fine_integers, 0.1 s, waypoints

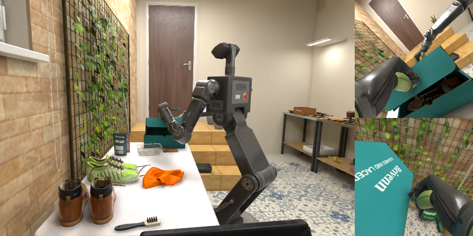R 598 37 115, -8 57 -82, 73 60 34, 0, tips 14 46 122, 22 54 126, 3 51 125, -13 51 121, -28 53 109. L 446 172 212, 34 -33 -88, -63 62 -47, 0, tips 13 -39 124, 22 -47 125, 4 -49 125, -12 -50 121, -28 -53 109. Base. Camera -827 1253 467, 73 -67 -13, -68 -73 2
59829,3725,11522,-10527,-25209,-7412,0,1361,4567,12174,2214,5378,12585,320,5133,12548,-1295,5075,12134,-2798,5310,10938,44638,17249,21204,-11097,26487,-6661,0,1332,-3922,12377,2171,-4733,12460,410,-4868,12468,-1227,-5045,12128,-2787,-5304,10869,0,0,0

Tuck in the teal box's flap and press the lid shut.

59694,3846,11315,-10475,-25227,-7342,0,1369,4498,12199,2184,5242,12488,372,5014,12481,-1295,5069,12135,-2792,5307,10939,44628,17287,18286,-10451,24994,-9246,0,1442,-4353,12290,2232,-4995,12478,424,-4905,12487,-1231,-5058,12135,-2780,-5302,10870,-19,11,1
